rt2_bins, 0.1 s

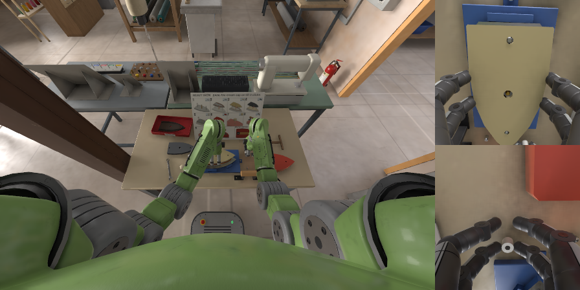R 509 -194 30, 0 0 -100, -100 -2 0, 13, tips 18 -14 146, 18 14 147, -18 15 147, -18 -16 147. L 455 11 85, 0 -1 -100, 100 3 0, 88, tips 19 53 147, 18 -51 147, -18 -49 147, -18 50 147. Base. Head 0 60. Camera 100 -1 826, 50 0 -87, 0 -100 0

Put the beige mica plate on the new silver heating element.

0 128 128 128 129 128 129 230 128 128 128 128 127 127 128 128 128 128 128 128 128 128 128 128 128 128 107 128 128 128 128 128 128 128 128 128 128 128 128 128 128 128 128 128
